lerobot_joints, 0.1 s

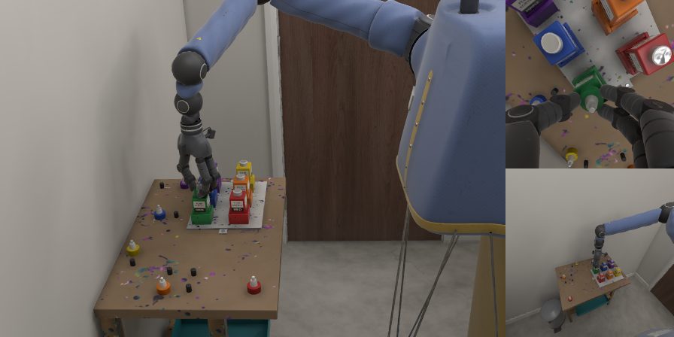R joints 107 33 -116 109 -70 8 22, 727 -149 118, 0 0 -100, -79 62 0, 24, tips 0 -24 175, 15 23 177, -15 22 178. Torso joints 723. Base. Camera 412 1325 946, 9 -88 -46, -100 -7 -6
{"j1.pos": 107.1, "j2.pos": 32.8, "j3.pos": -115.9, "j4.pos": 108.7, "j5.pos": -70.0, "j6.pos": 8.1, "j7.pos": 22.1, "grip.pos": 16, "thumb_x.pos": 0.0, "thumb_y.pos": -23.9, "thumb_z.pos": 175.5, "index_x.pos": 15.2, "index_y.pos": 22.8, "index_z.pos": 177.4, "middle_x.pos": -15.2, "middle_y.pos": 22.2, "middle_z.pos": 177.6, "t1.pos": 722.9, "forward.pos": 0.0, "left.pos": 0.0, "turn_left.pos": 0.0}

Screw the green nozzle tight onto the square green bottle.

{"j1.pos": 105.2, "j2.pos": 33.3, "j3.pos": -113.5, "j4.pos": 108.5, "j5.pos": -72.0, "j6.pos": 7.1, "j7.pos": 46.6, "grip.pos": 6, "thumb_x.pos": 0.0, "thumb_y.pos": -9.7, "thumb_z.pos": 170.4, "index_x.pos": 15.2, "index_y.pos": 10.2, "index_z.pos": 173.6, "middle_x.pos": -15.2, "middle_y.pos": 9.5, "middle_z.pos": 173.7, "t1.pos": 722.9, "forward.pos": 0.0, "left.pos": 0.0, "turn_left.pos": 0.0}
